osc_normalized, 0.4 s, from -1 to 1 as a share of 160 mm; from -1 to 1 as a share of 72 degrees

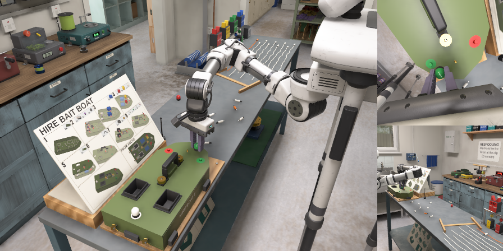R 547 226 124, 0 0 -100, 97 -25 0, 21. Base. Camera 164 1028 790, 39 -74 -55, -89 -45 -2

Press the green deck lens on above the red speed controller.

[-0.112, 0.094, -0.035, 0.000, 0.000, 0.000, 1.00, 0.000, 0.000, 0.000]
